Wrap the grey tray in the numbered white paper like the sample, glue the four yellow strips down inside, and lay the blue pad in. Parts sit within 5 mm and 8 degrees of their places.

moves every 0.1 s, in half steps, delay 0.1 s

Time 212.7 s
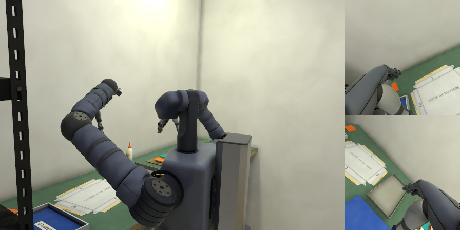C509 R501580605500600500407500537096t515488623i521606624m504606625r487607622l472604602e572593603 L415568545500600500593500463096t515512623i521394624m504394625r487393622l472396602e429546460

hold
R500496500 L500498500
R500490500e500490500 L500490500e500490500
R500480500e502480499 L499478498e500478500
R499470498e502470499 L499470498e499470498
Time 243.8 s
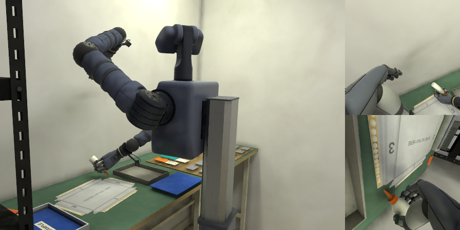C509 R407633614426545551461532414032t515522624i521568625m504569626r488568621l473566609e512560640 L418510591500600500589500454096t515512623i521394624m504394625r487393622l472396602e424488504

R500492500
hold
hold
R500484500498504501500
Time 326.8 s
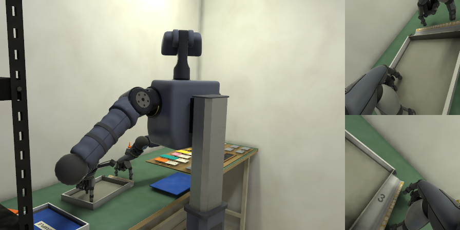C509 R440642608500600500410500543054t515500624i515594625m506544574r490540566l479539560e529586643 L410644550500600500548500412053t515500625i515407625m506456574r490460566l479461560e428577450

R494514494499496498500
R495506491502496506500
R499498490507496515500
R500494487510498522500
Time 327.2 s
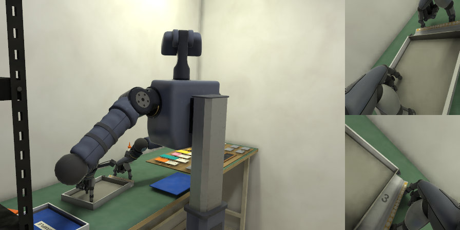C509 R438644606498600501409498540054t515500624i515594625m506544574r490540566l479539560e528587642 L410644550500600500548500412053t515500625i515407625m506456574r490460566l479461560e428577450

R497492484511500528500 Li499501501
R495492480511500528500
R494492477511498528500
R492492475511496526500t502501500e510516486 Li500501500
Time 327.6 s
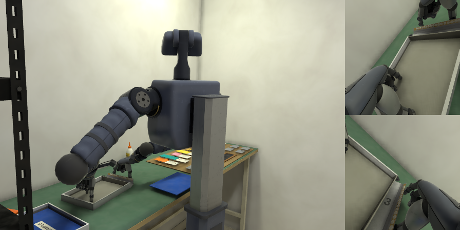C509 R437642602476597510411474538054t513500624i515594625m506544574r490540566l479539560e534593638 L411644549500600500548500412053t515499625i515407626m506456574r490460566l479461560e428577450

R488488477503492509500
R485484480497490492500t502501500
R483482482495494485500
R485484480497496484500
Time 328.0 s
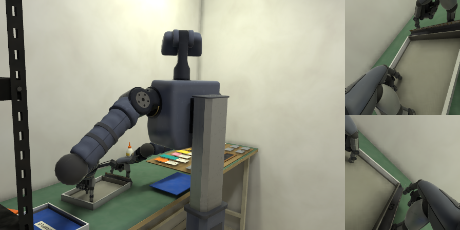C509 R435639598475596510410473533053t515501624i515594625m506544574r490540566l479539560e531592638 L411644550500600500548500412053t515499625i515407626m506456574r490460566l479461560e428577450

R485490475501494489500t500499500
R485498475506488492500
R487504481507480489500 Lt501494500
R489510487505474484500
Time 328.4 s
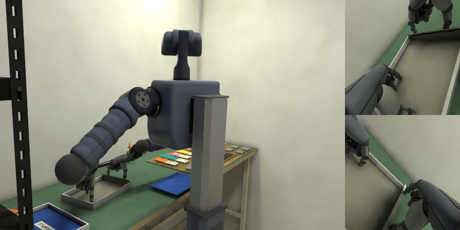C509 R432637593482598510406480526053t515500624i515594625m506544574r490540566l479539560e524591637 L411644549500600500548500412053t515499625i515407626m506456574r490460566l479461560e428577450

R490514491503476478500e461470511
R490516495503486472500
R492514501500498468500 Li501500500
R495512504498508469500 Lt502494501
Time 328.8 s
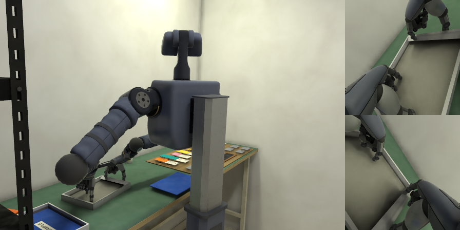C509 R431640591502599510401501513054t515500624i515594625m506544574r490540566l479539560e514584638 L410644549500600501548501412053t515500624i515407626m506456574r490460566l479461560e428577450

R496508506499516479500i501499500
R498504507499520490500
R501502504499514496500
R501502502499506498500
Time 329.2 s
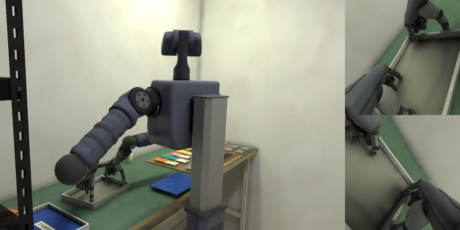C509 R432641592514599508404511524054t515500624i516593625m506544574r490540566l479539560e510585635 L410644549500600500548500412053t515499624i516407626m506456574r490460566l479461560e428577450

Rt501501501 Li500500499
hold
Ri499500501 Li499500500
Rt501501500 Lt501494501i499500500
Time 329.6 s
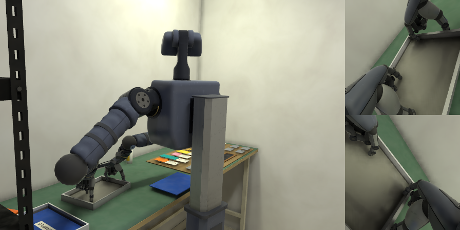C509 R432642592514599508404512525053t514500625i516593625m506544574r490540566l479539560e510585635 L410644549500600500548500412053t515499624i516407625m506456574r490460566l479461560e428577450

hold
Rt501502500i500496500
Rt501509501i500488501m500500497r500500498l500500498 Lt501495500
Rt501517501i500482500r500500497l501500497
Rt501515501m500500497r500500497 Li500500501
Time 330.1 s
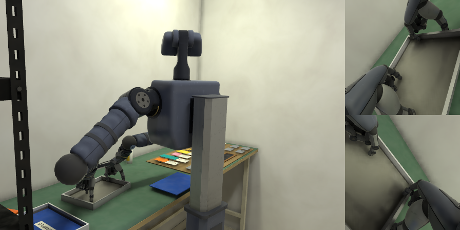C509 R432642592514599508404512524047t514504625i516588627m506544573r490540565l478539559e510585635 L410644549500600500548500412053t515499624i515407625m506456574r490460566l479461560e428577450

Rt502507500i500494500m500500497r500500497l501501497
Rt503500500i499500500m500500497r500500497
Rt503497500i499503500m500500497r500500497l500500498
Rt503495500i499504500m500500497r500501497l500500498
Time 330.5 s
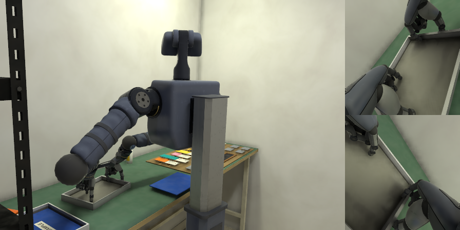C509 R432642592514599508404512524038t512510625i516584627m506544569r490540561l479540555e510585635 L410644549500600501548501412053t515499624i515407626m506456574r490460566l479461560e428577450

Rt503495499i499505499r500501499l500501499 Lt500496501
R498492501501496502500t503495499
R501476502500486506500t502494499i499507499m500500503r500500502l500500502 Li501499500
R501462502498484511500t501493500i499507500m500500506r500498503 L499498498t501499501i501496500
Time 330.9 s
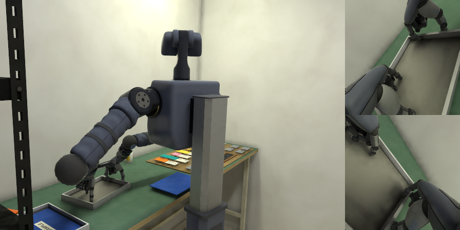C509 R432639592511599509402510519048t515504624i516590626m506544567r490540560l478540554e511584637 L410644549500600501548501412053t515500624i515408626m506456574r490460566l479461560e428577450

R501454502496488512500t500494500i499506500m500500506r500500506l501498503e513480527 L499478498
R501462502496494508500m500500505r500501504l501498503 L498452501t500502500i500497499
R502482499r500501503 L500436500t499503499i499500499
R501492497499500503500m500500501l500500502 L502444499t499503499
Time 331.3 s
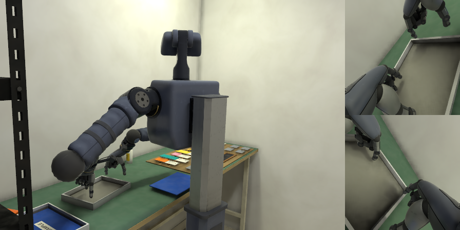C509 R432632592505600507401504514056t515498624i515596626m506543574r490540565l479538558e513581641 L410637549500600500548501413054t516499625i516404625m506456574r490460566l479461560e426574449

R499490498 L500466500e478472499
R500490500l500501501 L500484500e487484500
Lt500501500
hold
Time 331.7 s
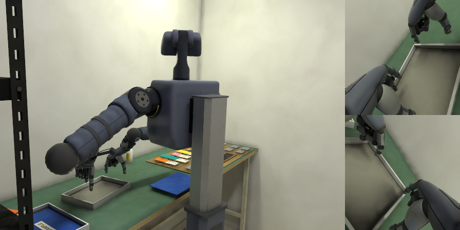C509 R432630592504600507401503514056t515498624i515596626m506543574r490540566l479539559e513580641 L410630549500600501548501413057t515502624i515404625m506456574r490460566l479461560e422568448

hold
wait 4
R502500499 L502500499 B497500501
B488500505
B475500510
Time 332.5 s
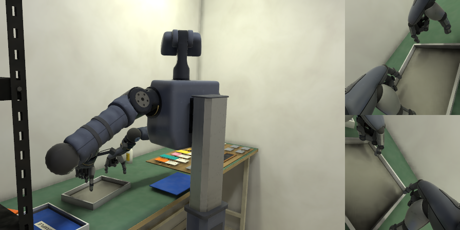C509 R432630591504600507401503513056t515498624i515596626m506543574r490540566l479539560e514580641 L411631549500600500549500413057t515502624i515404625m506456574r490460566l479461560e423568448

B462499516
B452499520
B445499522
L501498497 B440499523
